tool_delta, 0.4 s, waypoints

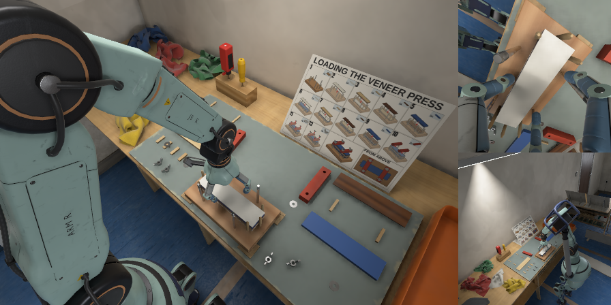R -58 639 361, 1 100 2, 68 -2 74, 95, tips 0 -45 147, 51 33 147, -51 33 147. Base. Camera 741, -6 79 61, 100 7 0

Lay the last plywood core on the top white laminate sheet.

R500502430500500500495t500492499i495494500m504494500 B500500500
